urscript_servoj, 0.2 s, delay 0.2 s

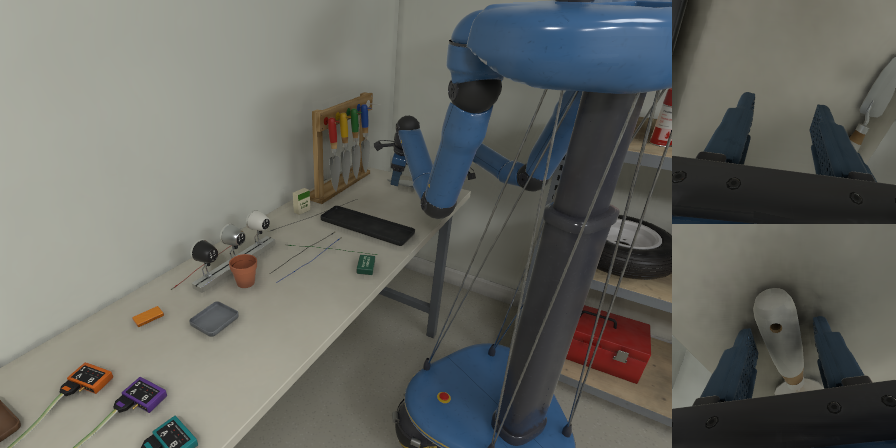R joints 1 11 89 10 -81 -29, 574 -184 18, 31 17 -94, -47 88 0, 52. L joints -17 12 110 0 -103 -119, 535 73 143, 32 -10 -94, 64 -71 29, 52. Torso joints 697. Base. Camera -664 994 779, 76 -42 -49, -49 -87 -1
servoj([0.0116, 0.1899, 1.5463, 0.1722, -1.4198, -0.5033]) # right
rq_move(114) # right
servoj([-0.3032, 0.2165, 1.9221, -0.0008, -1.7960, -2.0828]) # left
rq_move(114) # left
set_torso([0.697])
set_base([0.000, 0.000, 0.0000])

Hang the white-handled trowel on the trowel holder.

servoj([0.0116, 0.1912, 1.5455, 0.1722, -1.4211, -0.5032]) # right
rq_move(236) # right
set_base([0.000, 0.000, 0.0001])
